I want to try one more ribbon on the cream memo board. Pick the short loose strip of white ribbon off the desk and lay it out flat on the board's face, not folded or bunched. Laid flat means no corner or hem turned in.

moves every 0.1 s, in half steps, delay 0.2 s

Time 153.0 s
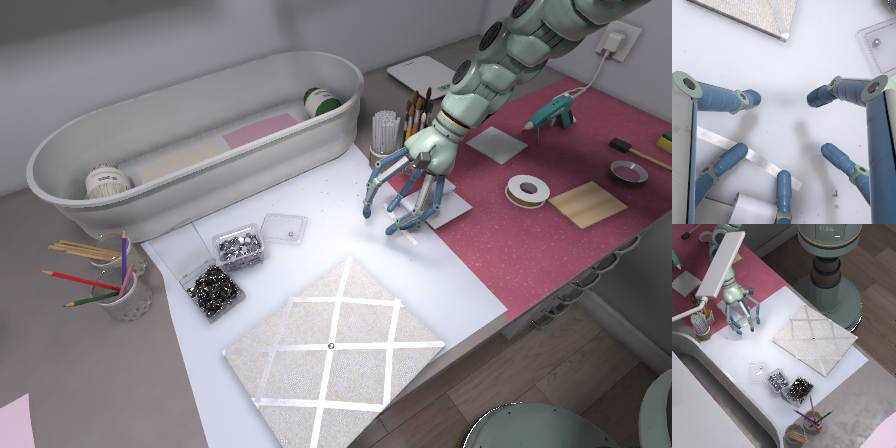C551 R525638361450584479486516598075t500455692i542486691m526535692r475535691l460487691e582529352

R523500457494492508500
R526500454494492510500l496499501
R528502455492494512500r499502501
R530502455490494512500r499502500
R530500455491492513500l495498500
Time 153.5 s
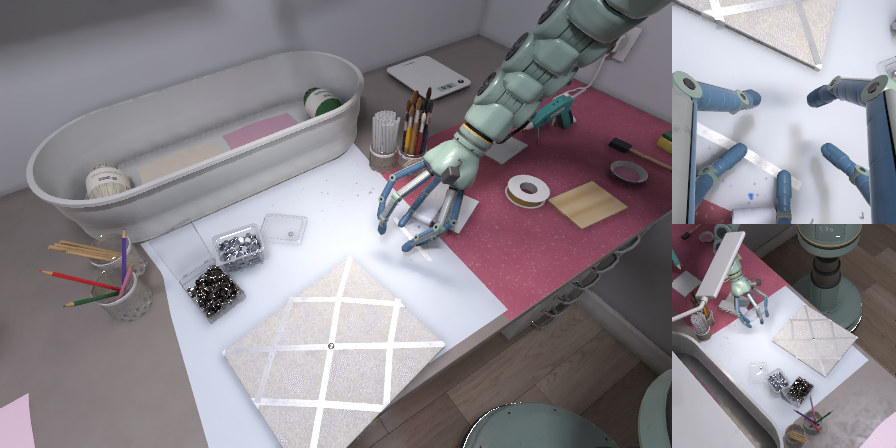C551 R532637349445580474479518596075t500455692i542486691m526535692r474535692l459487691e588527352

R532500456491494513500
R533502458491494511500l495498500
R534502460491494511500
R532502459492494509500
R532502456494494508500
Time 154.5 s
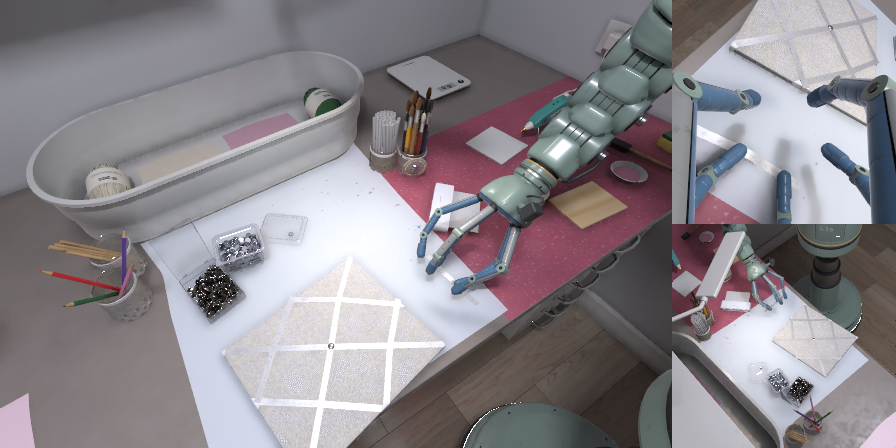C551 R548636326437567462467522592076t500455692i542486691m526535692r474536691l459487691e605531351

R515502476
R509502487
Rl493498501
hold
hold
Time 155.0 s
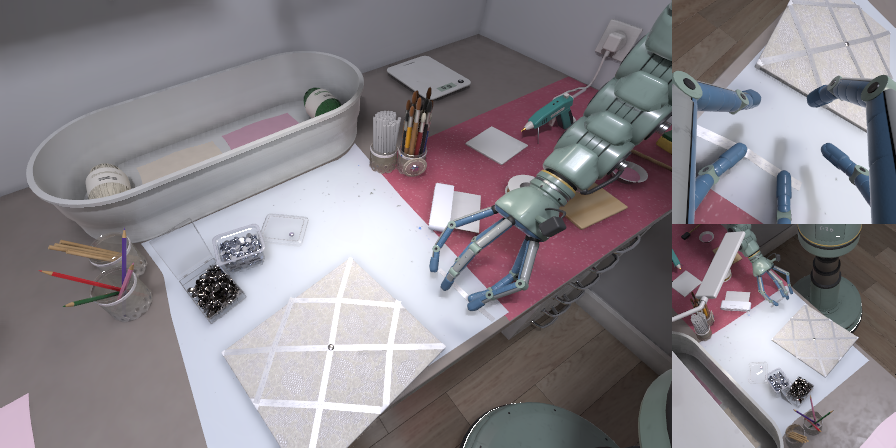C551 R551636321438567460465522591076t500455692i542486691m526535692r474536692l458486692e607531351

Rl493498500
hold
hold
hold
Rr498502500
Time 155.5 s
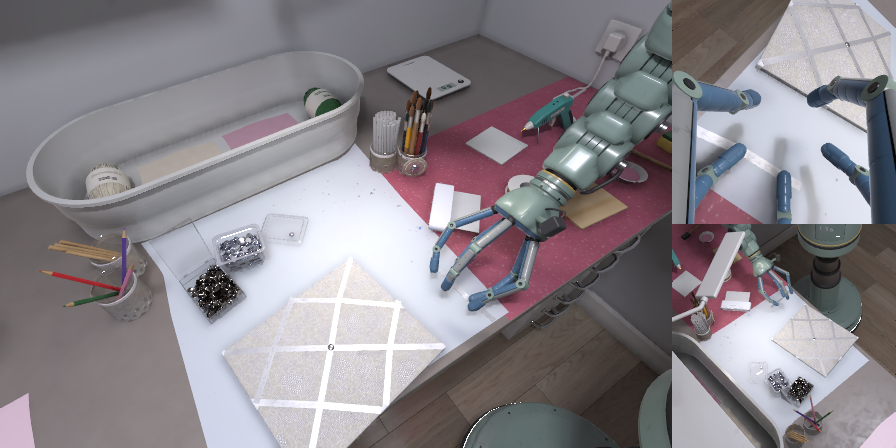C551 R551636321438567459465523591076t500455692i542486691m526535692r474536692l458486691e607531351

hold
hold
hold
Rl493498501
hold
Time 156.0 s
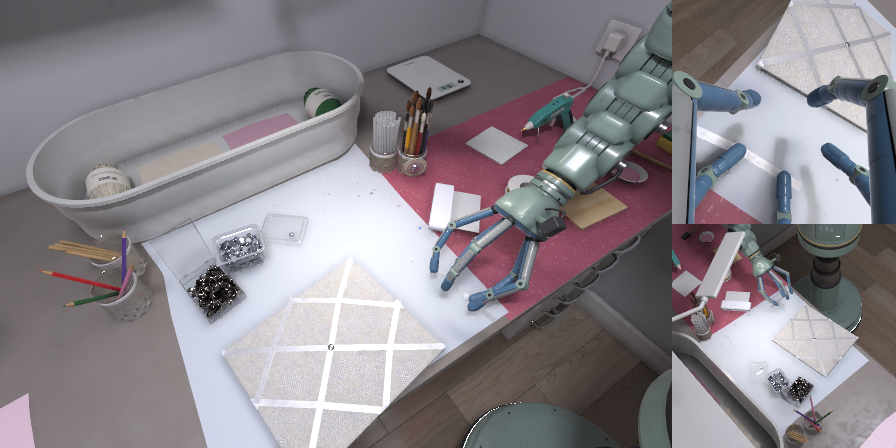C551 R551636321438567459465523591076t500455692i542486691m526535692r474536691l458486691e607531351

hold
hold
hold
hold
hold
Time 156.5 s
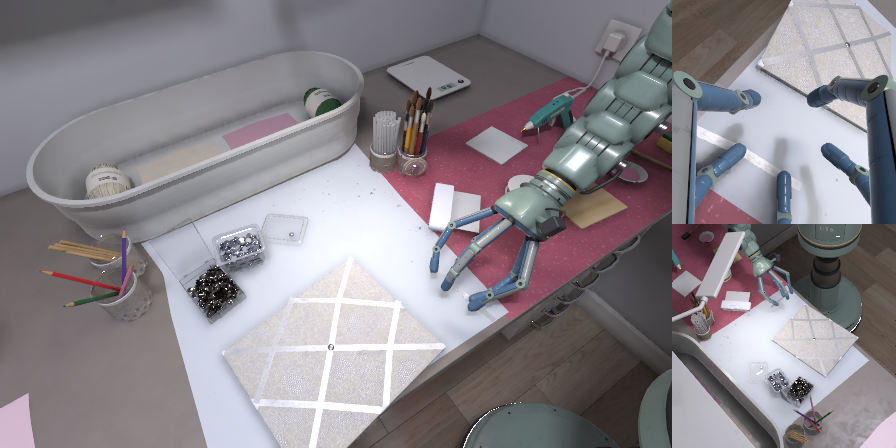C551 R551636321438567459465523591076t500455692i542486691m526535692r474536691l458486691e607531351

hold
hold
hold
hold
Rr499502500
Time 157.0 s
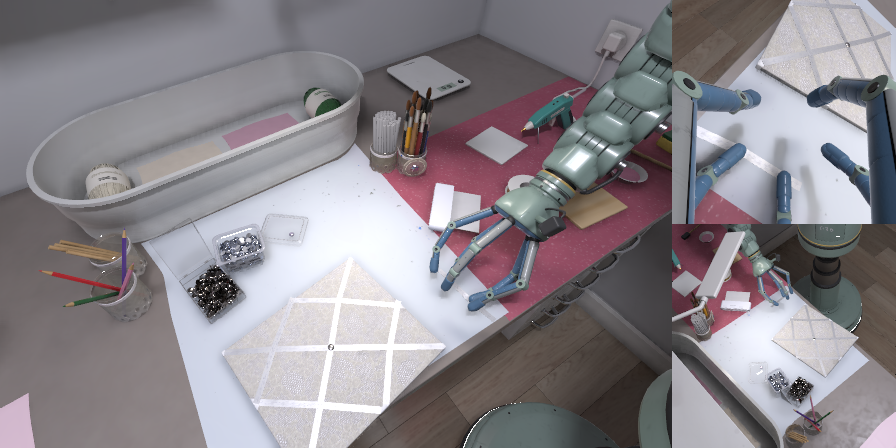C551 R551636321438567459465523591076t500455692i542486691m526535692r474536691l458486691e607531351

hold
hold
hold
hold
hold
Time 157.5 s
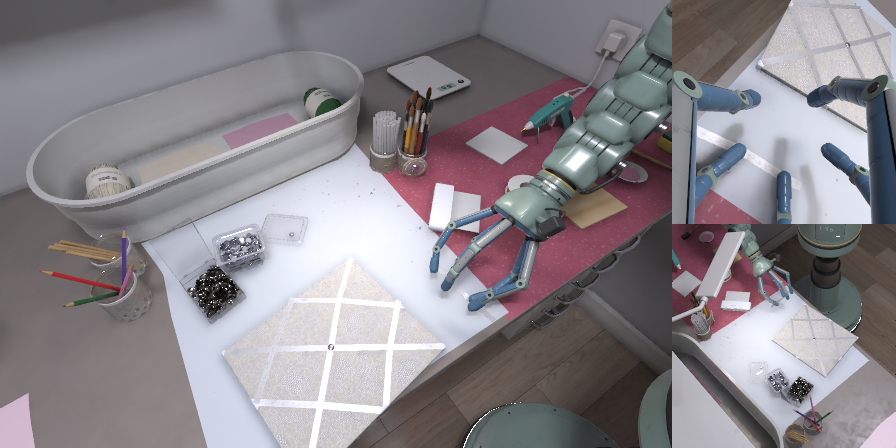C551 R551636321438567459465523591076t500455692i542486691m526535692r474536691l458486691e607531351

Rr499502501
hold
hold
hold
hold
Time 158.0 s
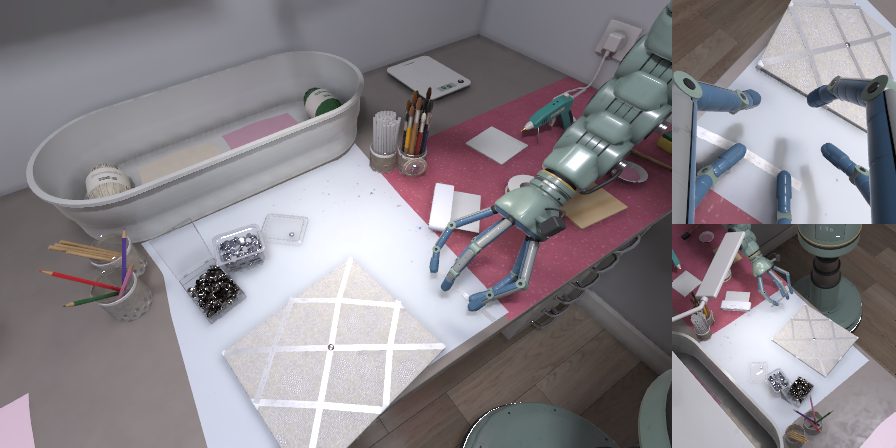C551 R551636321438567459465523591076t500455692i542486691m526535692r474536692l458486691e607531351

hold
hold
hold
hold
hold
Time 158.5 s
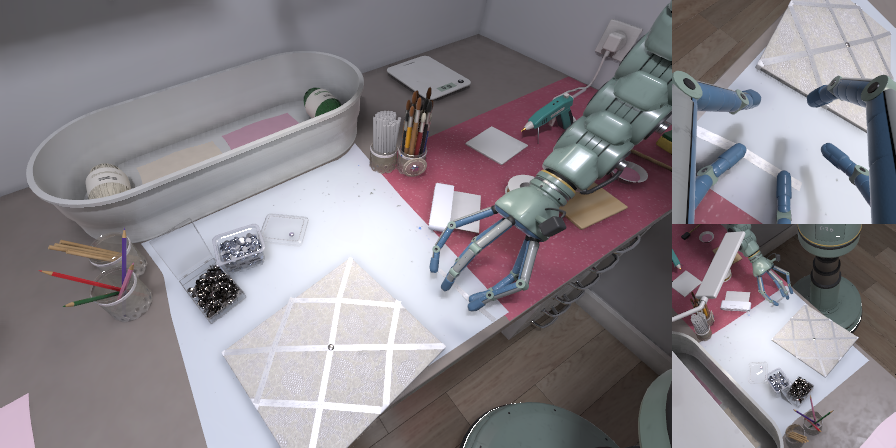C551 R551636321438567459465523591076t500455692i542486691m526535692r474536692l458486691e607531351

hold
hold
hold
hold
hold
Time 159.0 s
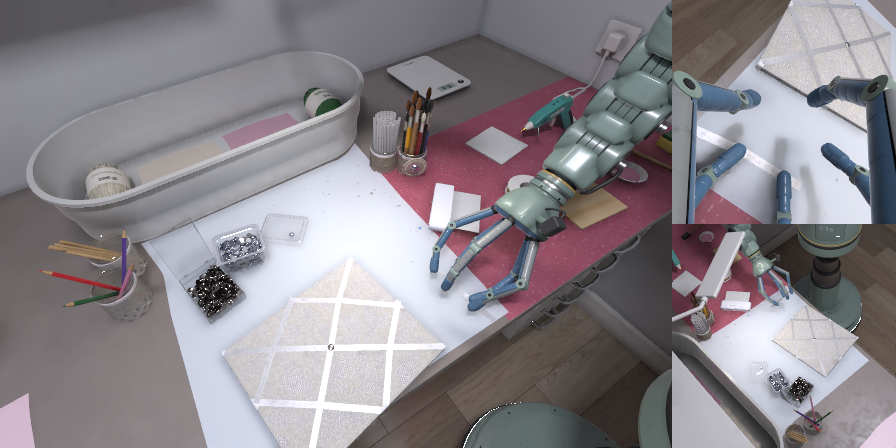C551 R551636321438567459465523591076t500455692i542486691m526535692r474536692l458486691e607531351

hold
hold
R505504494500498500500l492498501
R511504483
R518504476498498499500
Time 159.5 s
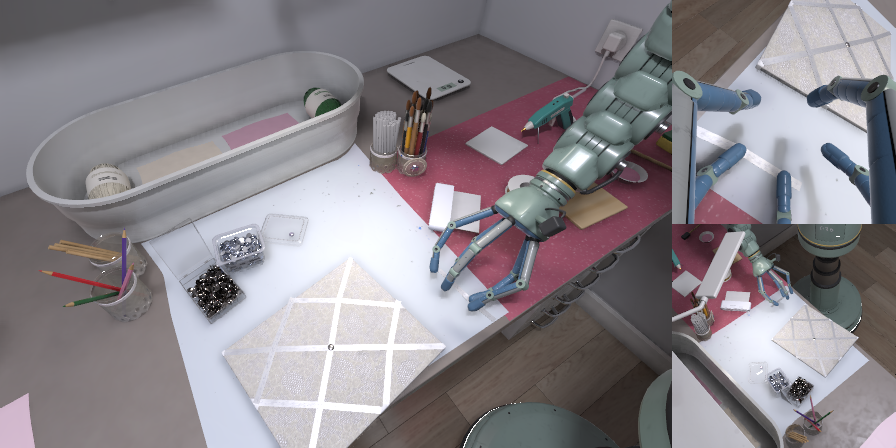C551 R551636320438567459464522591076t500455692i542486691m526535692r474536692l458486691e607531351

R520504470498496499500r499502500
R522504468
R523502467500496500500
R520502470499494502500
R515502476
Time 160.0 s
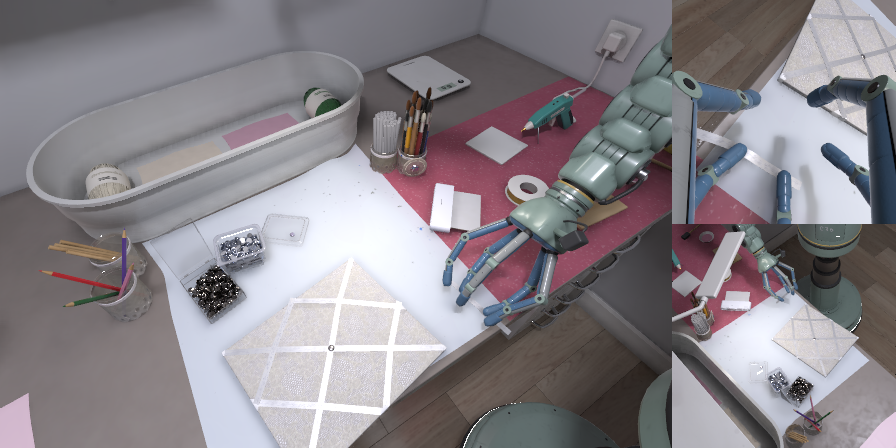C551 R557636312439568458462522590076t500455692i542486691m526535692r474536691l458486691e611531349

R509494487
R506486492t500503500i497501500m498497500r501499500l498499501
R514484493503498503500t500509500i492503500m495493500r505493500l510503500
R523484488506498505500t500512500i489504500m493490500r507490500l512504499
R534490482511500509500t500512500i489504500m493490500r507490500l512504499
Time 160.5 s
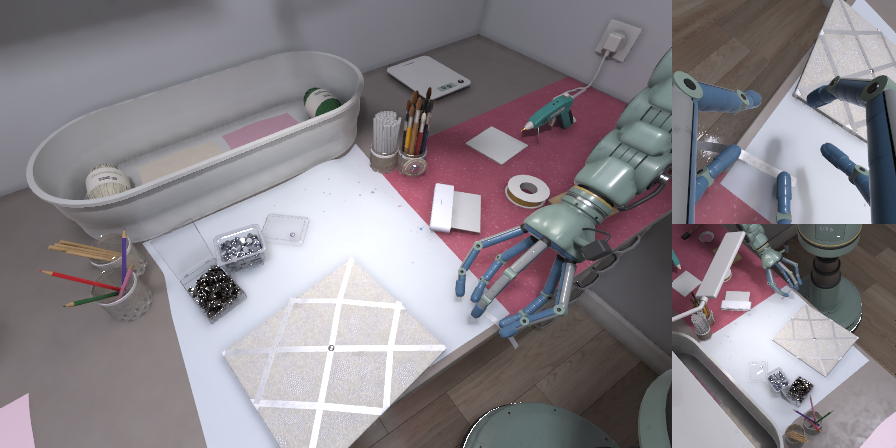C551 R560634308439567457460521589071t500459692i539487691m524533692r475535691l456486692e614529348

R544496477515500513500t500506500i490503500m497495500r507490500l512504500
R549502476519498518500t500505500i495502500m497495500r503496500l511503500e592522481
R553508474522498521500t500504500i496501500r503496500l505502500e599532476
R553514474523498519500t500503499i496501499m497496499r502497499l503501499e610542463
R551518477521498518500t500509497i488504496m493490496r508489496l511504496
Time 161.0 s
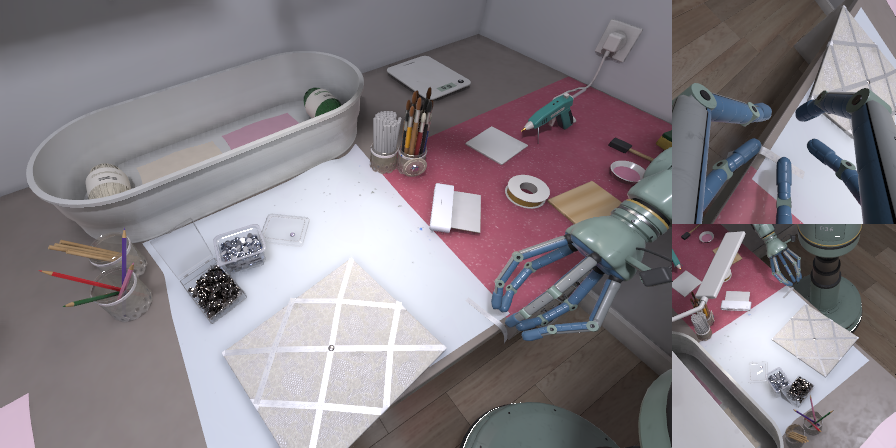C551 R571633303430564467459501591043t500472692i526491691m516522692r483523692l474492692e637533343

R544522482518498516500t500501500i500500501m500500499r500499500l501500500
R532520488514500512500t500498501i503499501m502503501
R514512493
R504502498503498500500
hold
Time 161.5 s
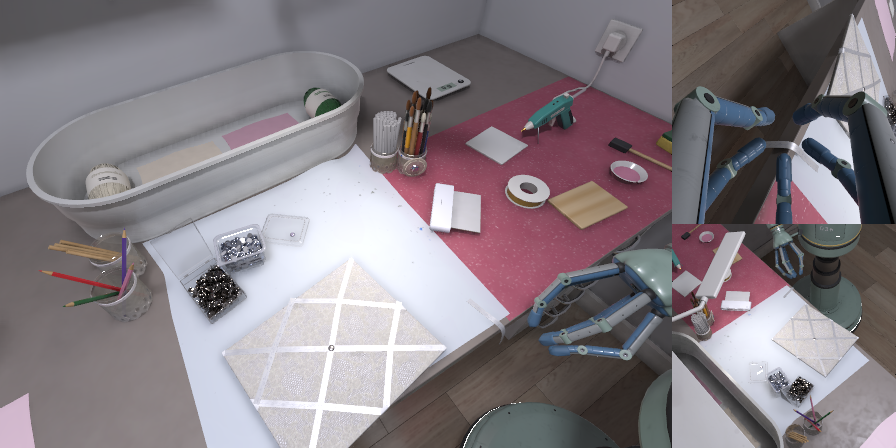C551 R580637299422558477460483590039t500474691i524492691m515521691r485521691l476492691e658543333

R500500500
hold
hold
hold
hold
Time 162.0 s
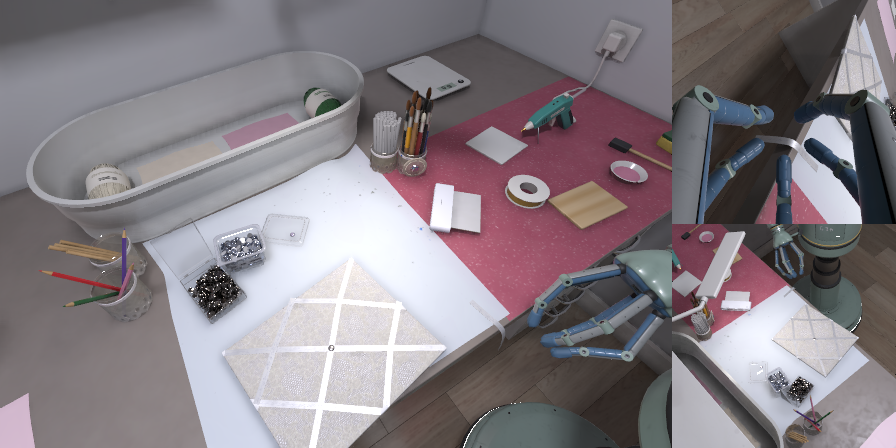C551 R580637299423559476459482589040t500474691i525492691m516521691r485521691l475492691e657543333

hold
hold
hold
hold
hold
